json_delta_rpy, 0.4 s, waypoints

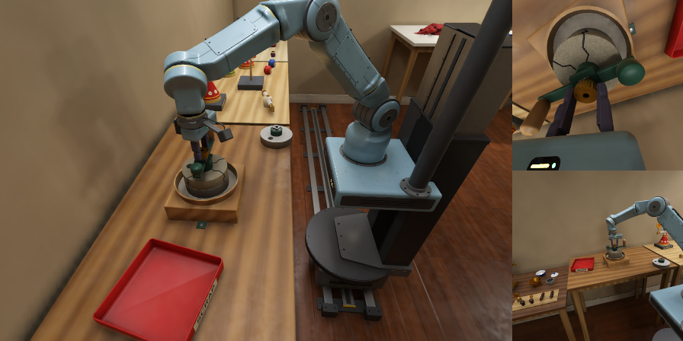R 575 308 167, 1 0 -100, 25 97 1, 30. Base. Camera 382 834 557, 7 -77 -64, -100 -8 -2

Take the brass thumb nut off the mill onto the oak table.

{"arm": {"position": {"x": -14.3, "y": -2.6, "z": 3.1}, "rotation": {"roll": -0.6, "pitch": 0.4, "yaw": 51.5}, "grip": 0.00}}
